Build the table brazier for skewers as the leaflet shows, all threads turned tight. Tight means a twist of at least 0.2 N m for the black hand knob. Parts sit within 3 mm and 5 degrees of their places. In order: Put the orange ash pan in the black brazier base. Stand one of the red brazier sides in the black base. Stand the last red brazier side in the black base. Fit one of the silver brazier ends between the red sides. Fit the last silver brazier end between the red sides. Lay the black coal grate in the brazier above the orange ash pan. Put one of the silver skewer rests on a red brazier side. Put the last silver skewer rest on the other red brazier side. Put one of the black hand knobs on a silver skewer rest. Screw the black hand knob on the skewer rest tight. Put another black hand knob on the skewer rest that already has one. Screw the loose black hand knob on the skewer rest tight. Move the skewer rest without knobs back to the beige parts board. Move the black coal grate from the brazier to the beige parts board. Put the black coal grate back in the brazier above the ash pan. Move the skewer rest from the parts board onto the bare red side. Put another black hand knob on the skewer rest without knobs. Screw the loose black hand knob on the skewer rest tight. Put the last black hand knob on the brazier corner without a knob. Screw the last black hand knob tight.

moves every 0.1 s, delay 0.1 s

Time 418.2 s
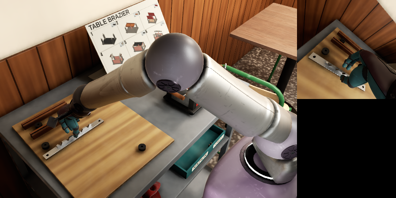C540 R434677407500600501427500568022t515528625i523565626m506565625r490540566l478539559e510569348

hold
hold
hold
hold
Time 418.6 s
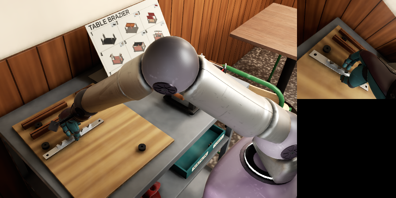C540 R434680407500600500427500568022t515528625i523565626m506565625r490540566l478539559e509570348

Rt502515498i498492499m498493500
hold
Rt501512499i498492499m498492500
Ri499491498
Rt500506500i499491498m500496500
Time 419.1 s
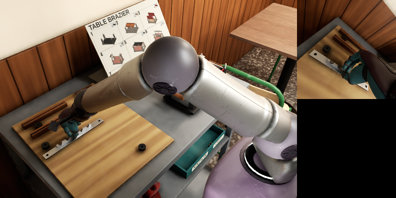C540 R434680407500600500427500568003t516540624i521558625m504558626r490540566l478539559e509570348

Rt500508498i499490497m500495499
Rt500512497i499488496m500494499
R501500500t501515494i499486494m500494498
Rm501494497
Rt500515494i499486494m501496497
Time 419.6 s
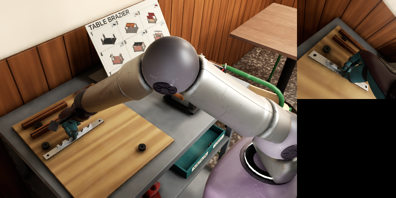C540 R434680407500600500427500568000t516539625i521554625m504555626r490540566l478539559e509570348

hold
hold
R501488500
R501475500
R501456500
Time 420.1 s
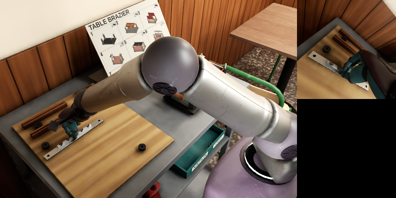C540 R434679407500600500427500568000t515539625i521553625m504555625r490540566l478539559e510569348

R503442500
R507432502
R514429505
R527434511
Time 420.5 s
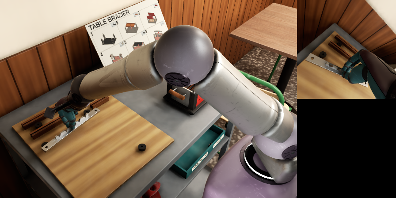C540 R435662407500600500427500569000t514539625i520553625m504556625r490540566l478539559e519561346

R540443516
R553458522
R562471526
R567484528
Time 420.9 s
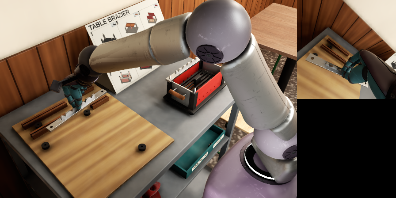C540 R446646412500600500427499569000t514539625i520553625m504556625r490540566l478539559e533550349

R569492528
R571497528
R571498528500499500500
R572499528
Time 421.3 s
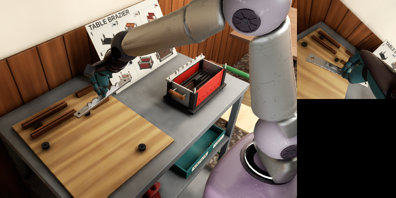C540 R467643421500600500427500569000t514539625i520553625m504556625r490540566l478539559e547543356

R571499528
R571499528
R571498529
R571498529
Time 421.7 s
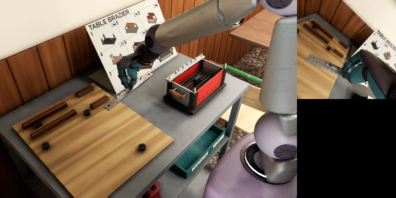C540 R488643430500600500427500568000t514539625i520553625m504556625r490540566l478539559e561539362

R571498529
R571499529
R571499529500499499500
R571499529
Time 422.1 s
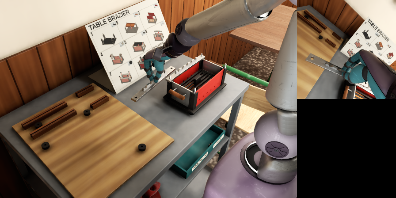C540 R509643439500600500427500568000t514539625i520553625m504556625r490540566l478539559e569538363

R571499529
R571499529
R571499529e495501512
R570499528
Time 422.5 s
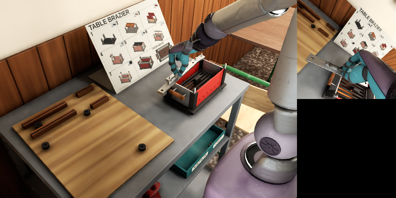C540 R530643449500600500426500568000t514539625i520553625m504556625r490540566l478539559e570538365

R567499527
R559499523
R549499519
R537501514
